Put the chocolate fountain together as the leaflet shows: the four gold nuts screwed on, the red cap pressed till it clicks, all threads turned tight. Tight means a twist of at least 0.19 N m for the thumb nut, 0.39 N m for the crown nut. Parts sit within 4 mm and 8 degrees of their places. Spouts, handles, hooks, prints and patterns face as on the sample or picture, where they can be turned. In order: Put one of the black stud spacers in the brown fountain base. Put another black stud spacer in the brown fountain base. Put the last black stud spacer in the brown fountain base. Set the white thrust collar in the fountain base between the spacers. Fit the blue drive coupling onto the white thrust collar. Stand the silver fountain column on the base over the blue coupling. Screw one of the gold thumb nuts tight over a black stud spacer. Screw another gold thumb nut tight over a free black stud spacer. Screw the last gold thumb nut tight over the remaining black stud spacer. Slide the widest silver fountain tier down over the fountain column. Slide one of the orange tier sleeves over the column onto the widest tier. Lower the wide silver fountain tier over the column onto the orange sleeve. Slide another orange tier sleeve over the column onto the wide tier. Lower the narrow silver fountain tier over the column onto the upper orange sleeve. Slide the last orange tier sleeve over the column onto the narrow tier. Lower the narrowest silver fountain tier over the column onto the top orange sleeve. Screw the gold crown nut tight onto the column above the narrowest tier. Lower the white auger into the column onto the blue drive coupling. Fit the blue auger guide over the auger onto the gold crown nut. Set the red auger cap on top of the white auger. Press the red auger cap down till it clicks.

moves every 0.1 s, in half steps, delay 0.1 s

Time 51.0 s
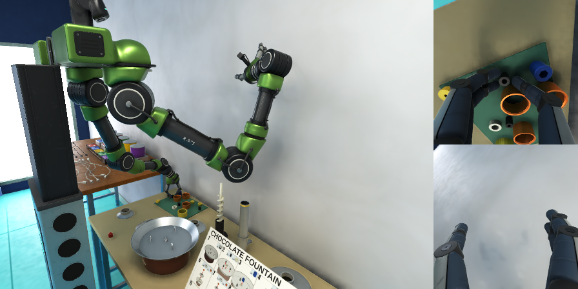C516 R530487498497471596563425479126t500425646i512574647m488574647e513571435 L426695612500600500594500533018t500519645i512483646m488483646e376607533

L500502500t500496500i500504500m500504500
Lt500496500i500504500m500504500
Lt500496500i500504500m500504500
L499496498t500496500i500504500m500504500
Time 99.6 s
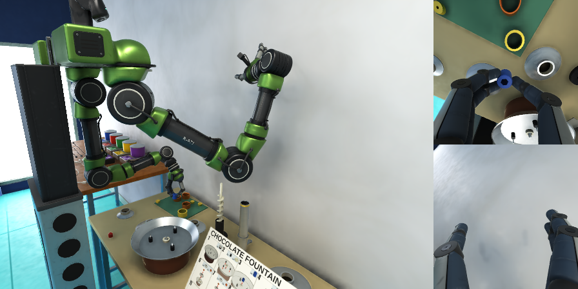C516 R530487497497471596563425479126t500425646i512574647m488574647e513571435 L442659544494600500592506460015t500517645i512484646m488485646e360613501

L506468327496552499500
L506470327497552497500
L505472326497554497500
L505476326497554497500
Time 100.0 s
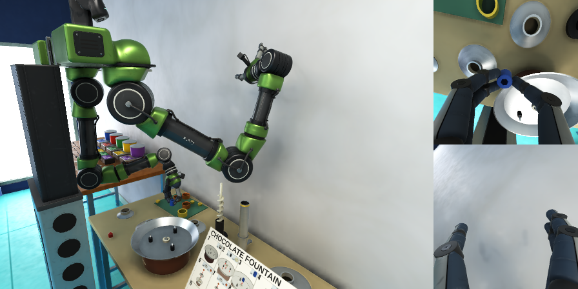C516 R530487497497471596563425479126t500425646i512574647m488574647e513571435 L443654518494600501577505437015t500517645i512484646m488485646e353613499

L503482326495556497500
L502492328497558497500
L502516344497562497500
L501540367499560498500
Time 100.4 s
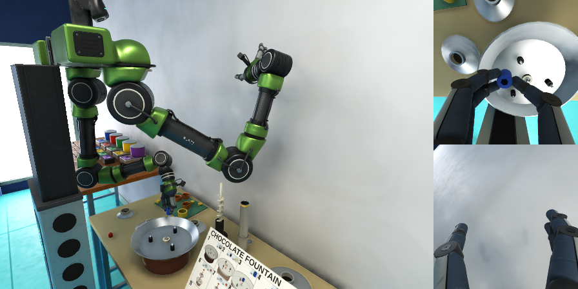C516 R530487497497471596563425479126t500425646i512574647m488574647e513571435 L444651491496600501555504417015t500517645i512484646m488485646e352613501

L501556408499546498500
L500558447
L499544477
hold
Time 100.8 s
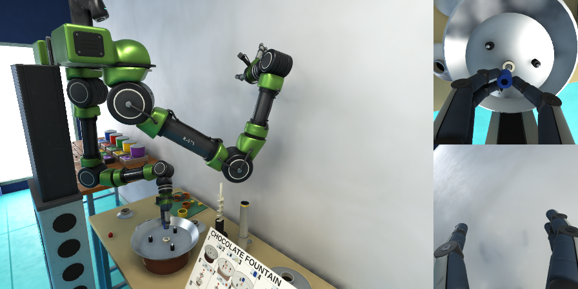C516 R530487497497471596563425479126t500425646i512574647m488574647e513571435 L445658474497600503531504405015t500517645i512484646m488485646e356613503

hold
hold
hold
hold
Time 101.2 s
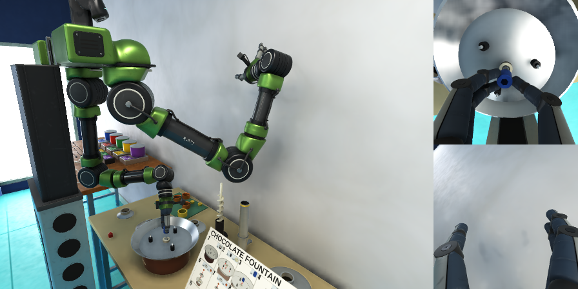C516 R530487498497471596563425479126t500425646i512574647m488574647e513571435 L445661473497600502530503405015t500517645i512484646m488485646e356613503

Li500510496
hold
L496506499501498496500
L494512499504492493500
L492520498505490489500
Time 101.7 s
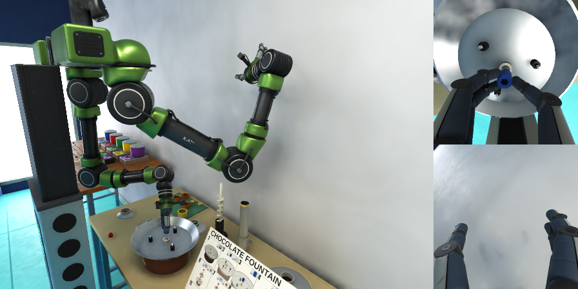C516 R530487497497471596563425479126t500425646i512574647m488574647e513571435 L445661473498600502530503405015t500517645i512484646m488485646e356613503

L492520498505488489500
L492516498504490491500
hold
hold
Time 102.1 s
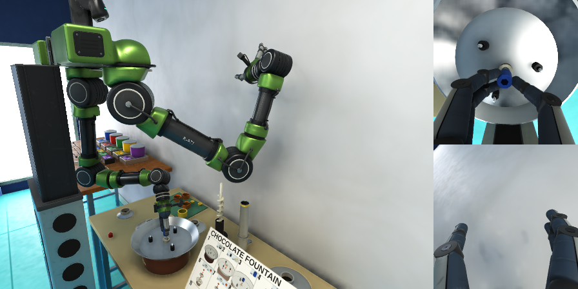C516 R530487497497471596563425479126t500425646i512574647m488574647e513571435 L444665473503600505535503407015t500517645i512484646m488485646e352613504

hold
L498498500500500500500
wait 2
L496508501
L496516501
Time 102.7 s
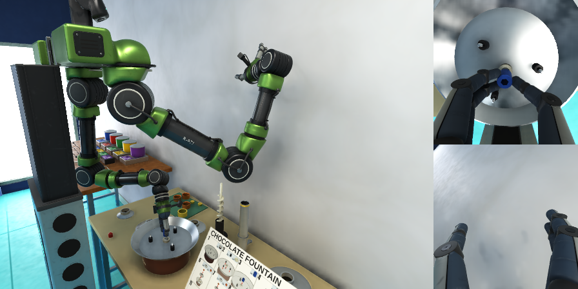C516 R530487497497471596563425479126t500425646i512574647m488574647e513571435 L444665473503600505537504407015t500517645i512484646m488485646e351612504

L496524501
L498524501
L498518501
hold
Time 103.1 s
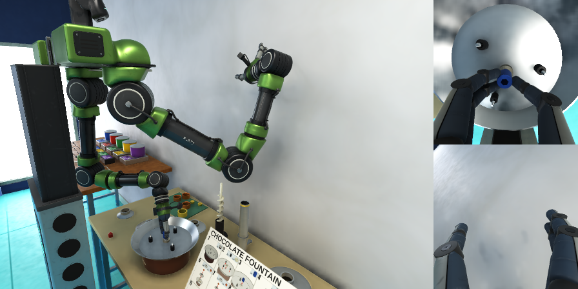C516 R530487497497471596563425479126t500425646i512574647m488574647e513571435 L444667473503600505537504407015t500517645i512484646m488485646e351612504

hold
hold
L496506499t500488496i500512496m500508498
L496508499500498500500t500478490i500520492m500516494
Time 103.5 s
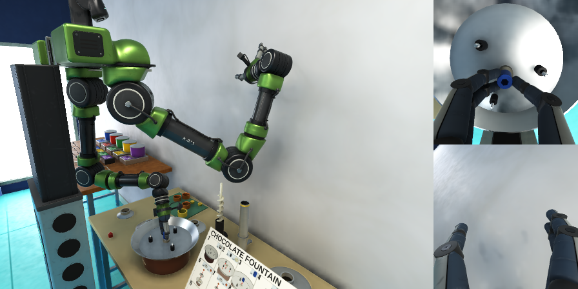C516 R530487497497471596563425479126t500425646i512574647m488574647e513571435 L444668473504600505537503407015t500517645i512484646m488486646e351612504

L496512499t500469482i500527486m500523489
L496516501i500528486m500523489
L495520503
L495524503t500471484
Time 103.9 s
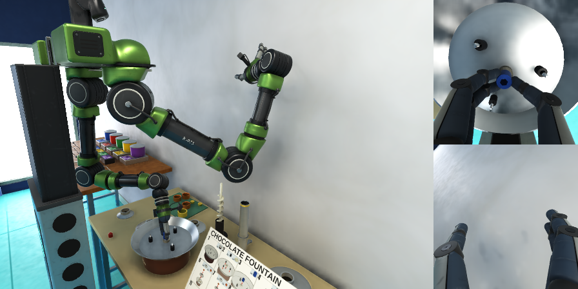C516 R530487497497471596563425479126t500425646i512574647m488574647e513571435 L444669473504600505538503407012t500515643i512484646m488486645e351612504

L495524503
L495522505
L495524505t500471483i500527488m500524489
hold
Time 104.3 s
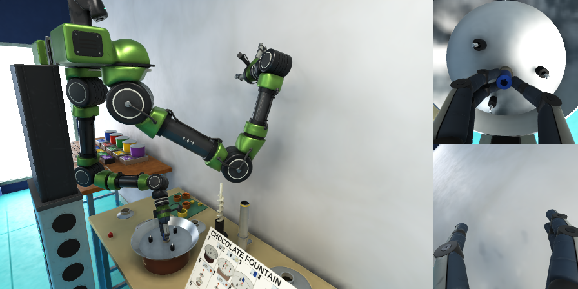C516 R530487497497471596563425479126t500425646i512574647m488574647e513571435 L444670473504600505538503407012t500515643i512484645m488486645e351612504

hold
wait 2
L497512503
L498504501
L498502501
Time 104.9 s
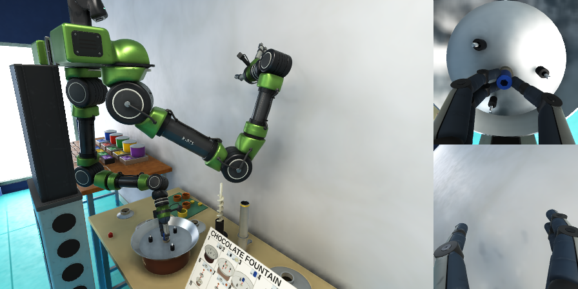C516 R530487497497471596563425479126t500425646i512574647m488574647e513571435 L444670473504600505538503407012t500515643i512484645m488487645e351612504

hold
hold
hold
L498506501t500477489i500521492m500518492
Lt500492497i500507498m500506498
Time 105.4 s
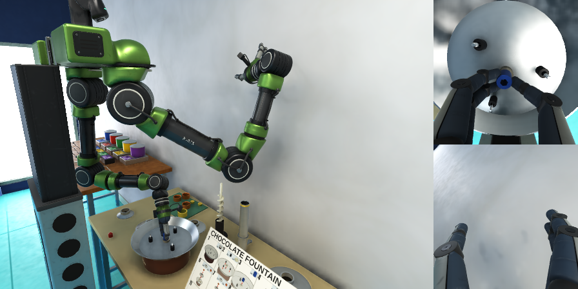C516 R530487497497471596563425479126t500425646i512574647m488574647e513571435 L444670473504600505538504407012t500515643i512484646m488487645e351612504

Lt500501500i500499500m500499500
Lt500502500i500498500m500498500
L498504501t500503500i500497500m500497500
L498498501t500503500i500496500m500496500
L498480500t500515501i500487500m500484501
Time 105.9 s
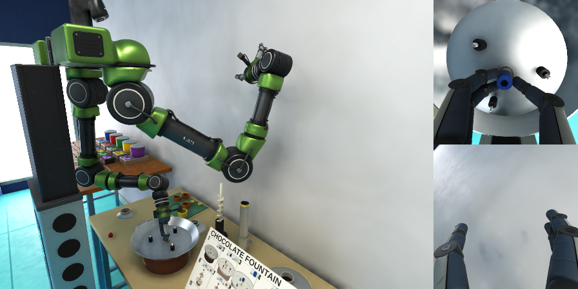C516 R530487497497471596563425479126t500425646i512574647m488574647e513571435 L444671473503600505538504407019t500519643i512481646m488484645e351612504

L502458500t500522502i500484501m500480501
L522430503500498500500t500515502m500484501
L549408510498496501500
L588402517i500497500
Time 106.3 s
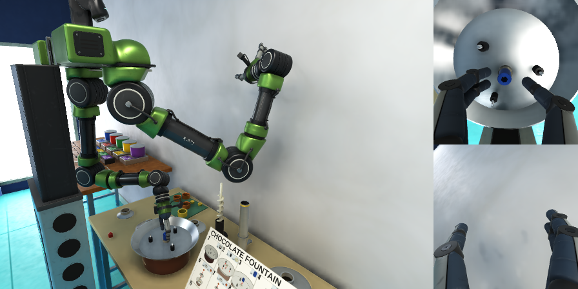C516 R530487498497471596563425479126t500425646i512574647m488574647e513571435 L445666473503600505538503407051t500536645i512468647m488467646e352612504

L620408524498494501500
L643418530498494501500
L655424533498494501500
L658428534498494501500
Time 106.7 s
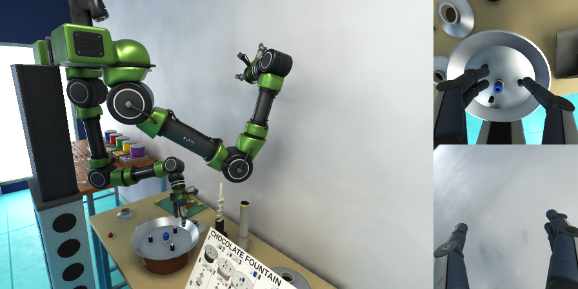C516 R530487497497471596563425479126t500425646i512574647m488574647e513571435 L461652476502600504540502408055t500537646i512465647m488465647e368613501

L660430534498494500500
L660432534498494500500
L661434532498494500500
L662436535498494500500
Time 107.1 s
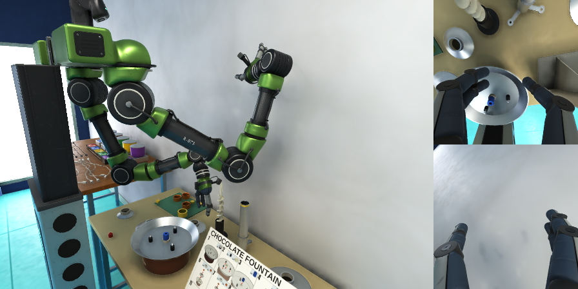C516 R530487497497471596563425479126t500425646i512574647m488574647e513571435 L486641481501600502543502410055t500537646i512465647m488465647e394607500

L660436534498494500500
L658442534498494500500
L651450532498494500500
L631470527498494500500
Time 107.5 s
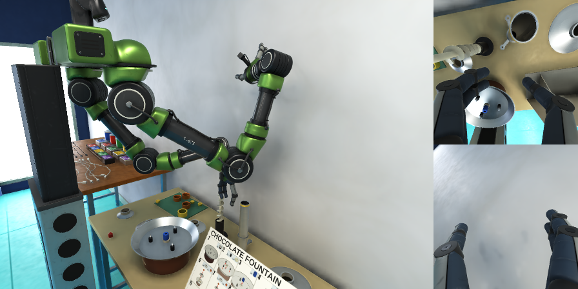C516 R530487497497471596563425479126t500425646i512574647m488574647e513571435 L515631487500600501546501411055t500537646i512465647m488465647e419594502

L604492523
L566516516
L535532508500498498500
L513530505500498498500
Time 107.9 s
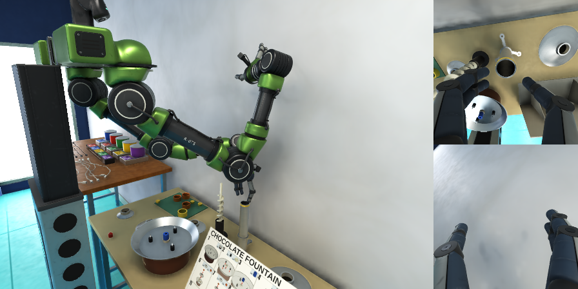C516 R530487497497471596563425479126t500425646i512574647m488574647e513571435 L531629490499600500548501412055t500537646i512465647m488465647e436578504

hold
hold
L496500499
hold
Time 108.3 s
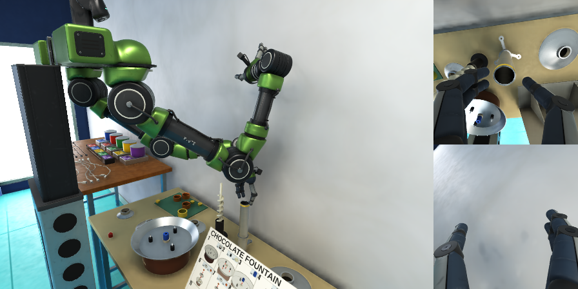C516 R530487497497471596563425479126t500425646i512574647m488574647e513571435 L533633491500600500549500413055t500537646i512465647m488465647e437575504

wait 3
L494498501
hold
L494498501
hold
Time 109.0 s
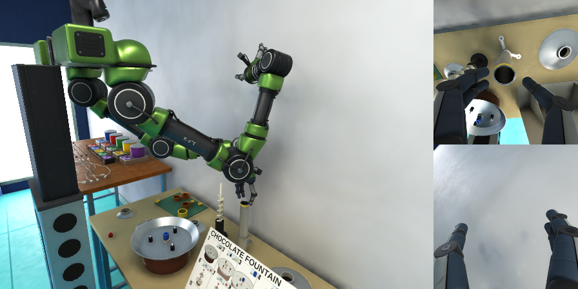C516 R530487497497471596563425479126t500425646i512574647m488574647e513571435 L533633491500600501549500413055t500537646i512465647m488465647e437576504

hold
L496510501t500496500i500504500m500504500
L494524501t500493499i500506499m500505499
L494540501t500497500i500503500m500503500
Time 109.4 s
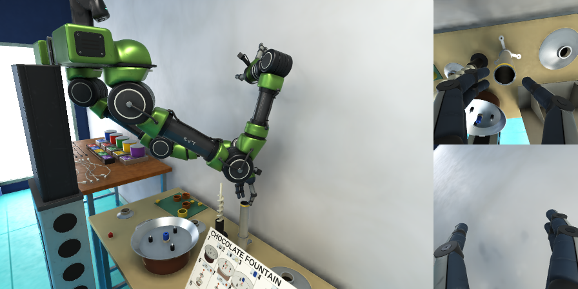C516 R530487497497471596563425479126t500425646i512574647m488574647e513571435 L533634491500600501549500413052t500535646i512466647m488466647e437576504

L494548501t500491498i500507499m500507499
L496546499t500501500i500499500m500500501
L496536499i500499500
L496522499
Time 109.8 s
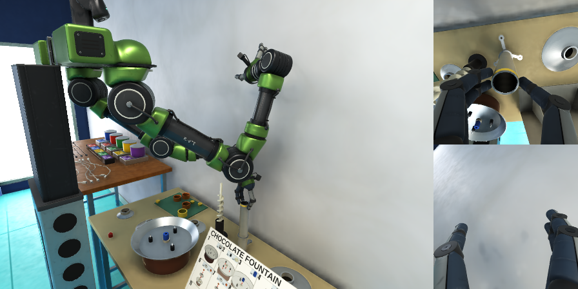C516 R530487497497471596563425479126t500425646i512574647m488574647e513571435 L532641491500600501549501413042t500530645i512471646m488470646e437576504

Lm500499500
L496502501
hold
hold
hold
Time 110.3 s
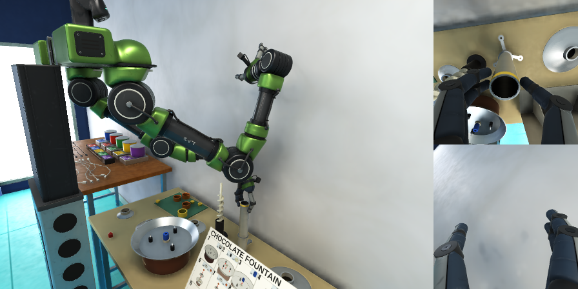C516 R530487497497471596563425479126t500425646i512574647m488574647e513571435 L532644491500600500549500413047t500533645i512469646m488469647e437575504

L496500499t500496500i500504500m500504500
Li500505500m500505500
L496500499t500496500m500505500
Lt500496500i500505500m500505500
Lt500496500i500505500m500505500
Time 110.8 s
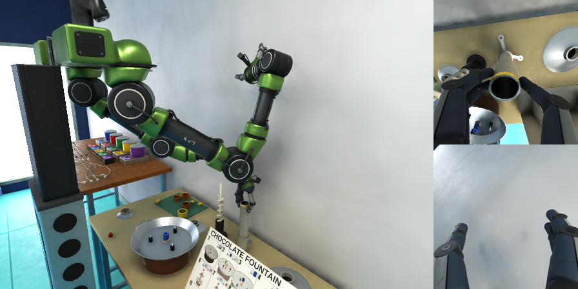C516 R530487497497471596563425479126t500425646i512574647m488574647e513571435 L532644491500600501549500413038t500529645i512473646m488473647e437575504

L496496499t500499500i500499500m500502500
L496486499t500489497i500508498m500509498
L496478501t500477492i500517495m500517494
L496468501t500469486i500525491m500525490
L496462501
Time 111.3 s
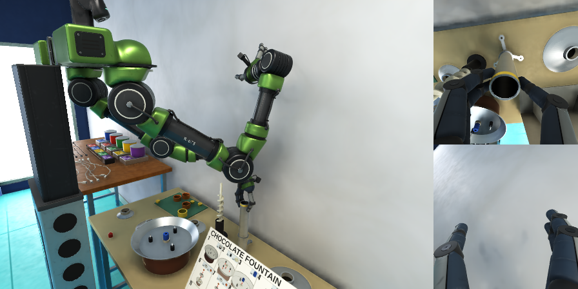C516 R530487497497471596563425479126t500425646i512574647m488574647e513571435 L532643491500600501549501413034t500526645i512474646m488475647e437575504

L496468499t500470487i500526491m500526490
L496476499
hold
hold
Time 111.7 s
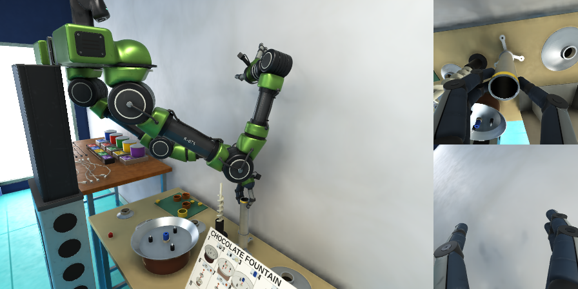C516 R530487497497471596563425479126t500425646i512574647m488574647e513571435 L532639491500600501549500413033t500525644i512475646m488475647e437576504

hold
hold
L492478498
L486458497498498501500
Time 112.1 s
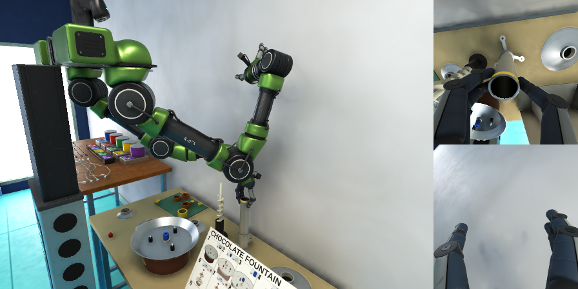C516 R530487497497471596563425479126t500425646i512574647m488574647e513571435 L532639491500600501549500413033t500525644i512475646m488475647e437576504

L467432490497496503500
L449412482497494505500
L427400476496494507500
L410396472496494507500
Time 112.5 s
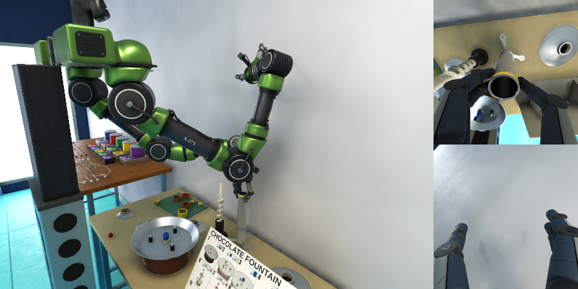C516 R530487498497471596563425479126t500425646i512574647m488574647e513571435 L528629489498600499551500414033t500525644i512475646m488475647e434580503

L393398472496492507500
L383406472497492505500
L373418474498492501500
L367432472499492498500
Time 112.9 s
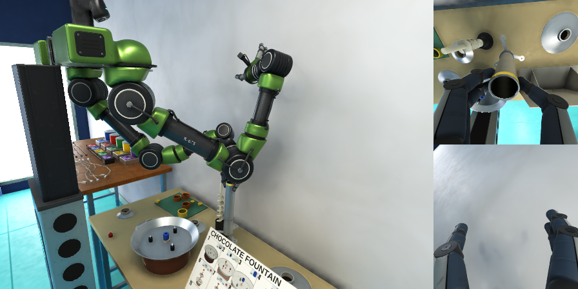C516 R530487497497471596563425479126t500425646i512574647m488574647e513571435 L513614485496600497554500416033t500525644i512475646m488475647e425588502

L359448472499492496500
L355462471499492494500
L351474470498490493500
L351482470496490493500
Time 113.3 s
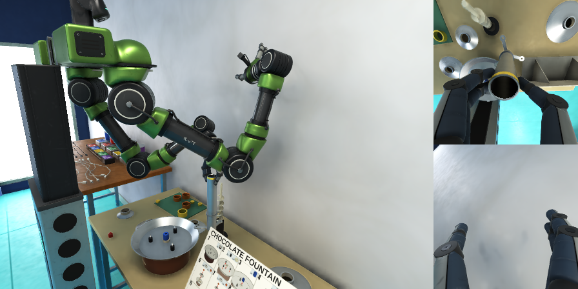C516 R530487497497471596563425479126t500425646i512574647m488574647e513571435 L492607481499600497558498418033t500525644i512475646m488475647e412599500

L348482472496488493500
L350480474496488491500
L349476476499488494500
L353476479505488497500
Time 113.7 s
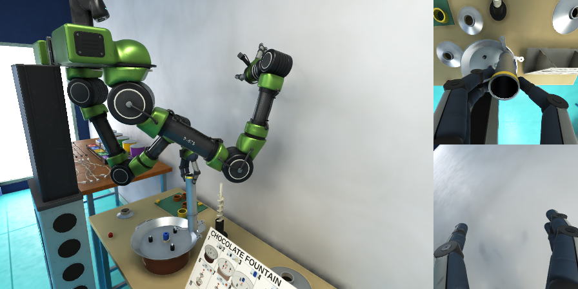C516 R530487497497471596563425479126t500425646i512574647m488574647e513571435 L469604476505600495562493422032t500525644i512475646m488475647e394607499

L363484482511488507500
L379500483516486512500
L413520487513490513500t500472488i500526490
L448534492510494509500
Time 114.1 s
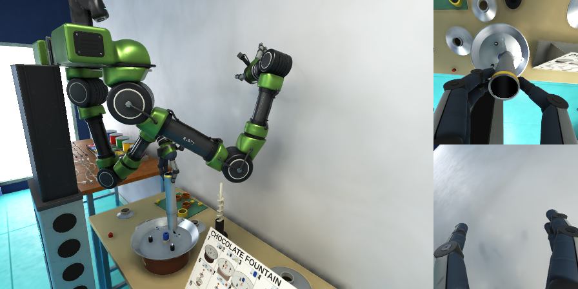C516 R530487497497471596563425479126t500425646i512574647m488574647e513571435 L449602473503600501568499426032t500525644i512475647m488475647e380611498

L476530496
hold
hold
hold
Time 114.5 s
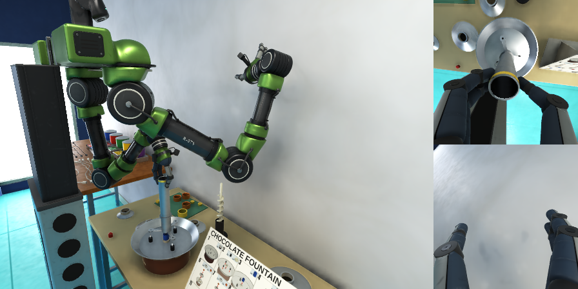C516 R530487498497471596563425479126t500425646i512574647m488574647e513571435 L444607473500600504569503428033t500525644i512475646m488475647e374612499

hold
hold
L498508501500500502500
L498516501499498504500
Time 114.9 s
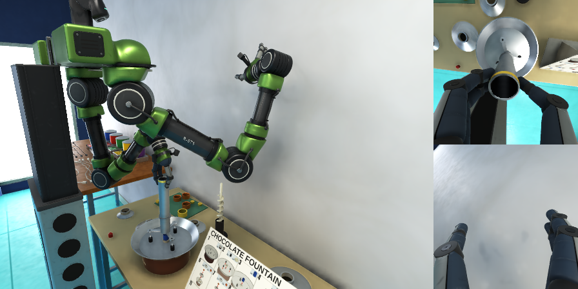C516 R530487497497471596563425479126t500425646i512574647m488574647e513571435 L444607473500600504569503428033t500525644i512475646m488475647e373612499

L498516501
hold
L496502501
hold
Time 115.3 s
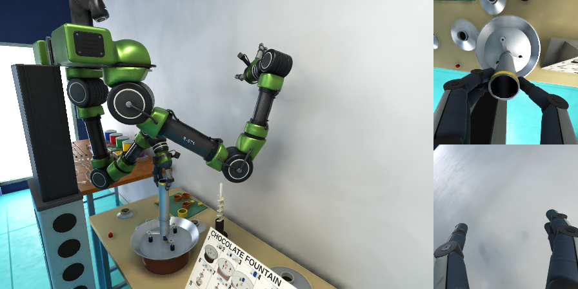C516 R530487498497471596563425479126t500425646i512574647m488574647e513571435 L444610473498600503569504428033t500525644i512475646m488475647e372612499

hold
hold
L496496499
L497498497
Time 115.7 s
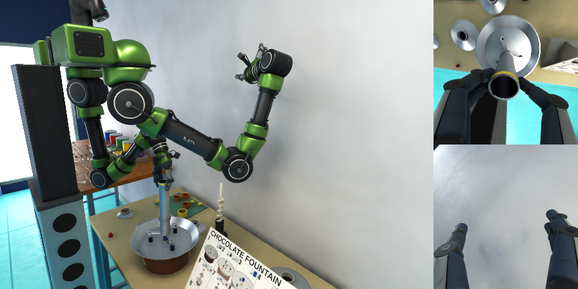C516 R530487497497471596563425479126t500425646i512574647m488574647e513571435 L444610473498600503569504428033t500525644i512475646m488475647e372613499

hold
hold
hold
L498504500
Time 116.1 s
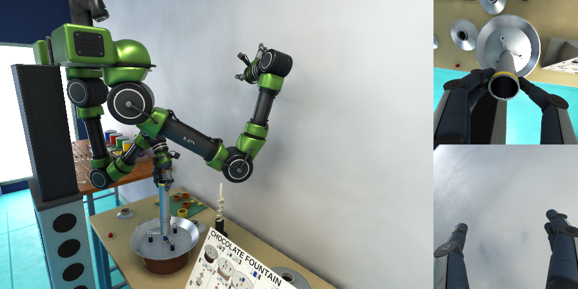C516 R530487497497471596563425479126t500425646i512574647m488574647e513571435 L444611473498600504569504428033t500525644i512475646m488475647e371613499

L498510500
L498518500
L496520499
L496522499
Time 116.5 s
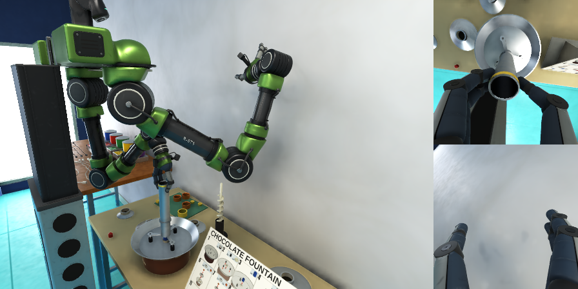C516 R530487497497471596563425479126t500425646i512574647m488574647e513571435 L444613473498600504569504428033t500525644i512475646m488475647e370613500

L496520499
hold
hold
hold
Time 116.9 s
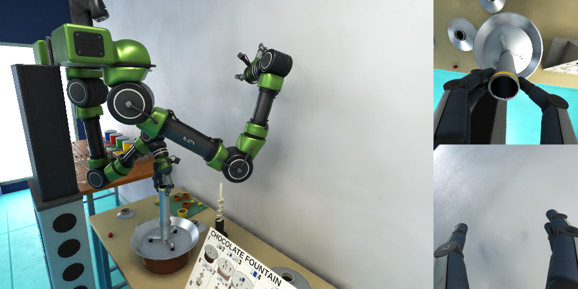C516 R530487497497471596563425479126t500425646i512574647m488574647e513571435 L444616473498600504569504428032t500525644i512475646m488475647e367613500

L498498500
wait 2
L496502499t500486496i500514496m500514496
Lt500501500i500501500m500501500
Lt500502500i500499500m500499500
L498502500t500502500i500497500m500497500
Lt500503500i500497500m500497500
Lt500506501i500494500m500493500
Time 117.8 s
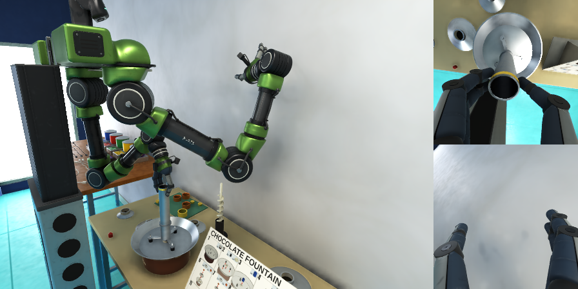C516 R530487498497471596563425479126t500425646i512574647m488574647e513571435 L444616473498600503569504428037t500527644i512473647m488473647e367613500

Lt500506501i500494500
Li500496500
Lm500498500
Lt500501500
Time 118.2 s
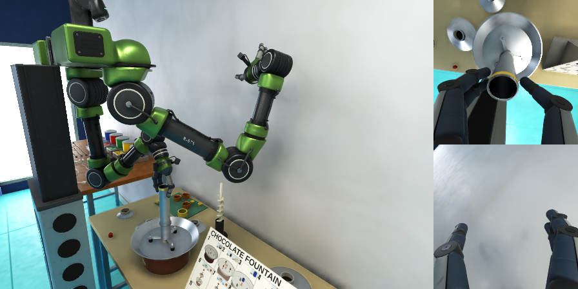C516 R530487497497471596563425479126t500425646i512574647m488574647e513571435 L444617473498600504569504428049t500533645i512466647m488467647e367613500

Lt500501500
hold
L496498499
L496496499
L496486499
L496468501
L499446504501504496500
